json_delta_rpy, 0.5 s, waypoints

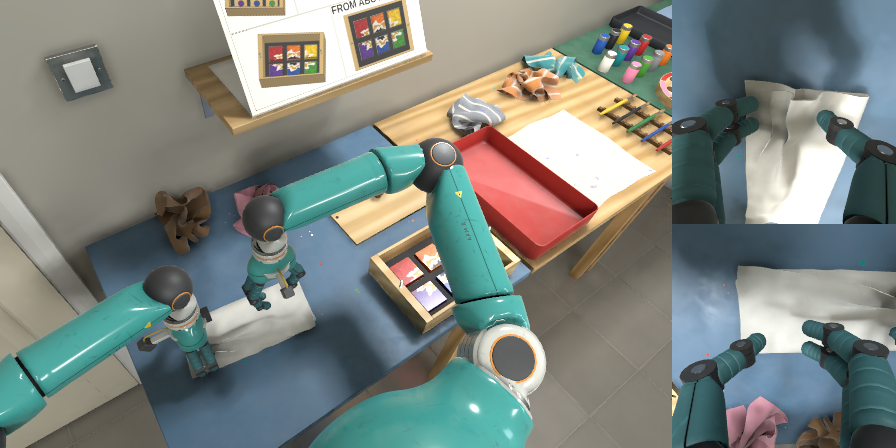R 453 -40 83, 1 0 -100, 7 100 0, 34, tips 0 -26 145, 12 25 146, -12 25 146. L 457 130 17, -2 -1 -100, 100 -8 -2, 56, tips 0 41 145, 12 -32 146, -12 -32 146. Base. Camera 33 137 862, 50 -38 -78, -56 -82 3

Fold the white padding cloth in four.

{"right": {"position": {"x": -0.2, "y": 0.5, "z": 0.1}, "thumb": {"thumb_x": 0.0, "thumb_y": 0.2, "thumb_z": 0.0}, "index": {"index_x": 0.0, "index_y": 0.1, "index_z": -0.1}, "middle": {"middle_x": 0.0, "middle_y": -0.1, "middle_z": 0.1}}, "left": {"position": {"x": -7.9, "y": 0.6, "z": -3.0}, "rotation": {"roll": 0.5, "pitch": 0.8, "yaw": 0.1}, "grip": 0.54, "thumb": {"thumb_x": 0.0, "thumb_y": 5.1, "thumb_z": 0.6}, "index": {"index_x": 0.0, "index_y": -8.8, "index_z": 0.6}, "middle": {"middle_x": 0.0, "middle_y": -7.7, "middle_z": 1.3}}, "base": {"forward": -0.2, "left": 0.5, "turn_left": 0.0}}
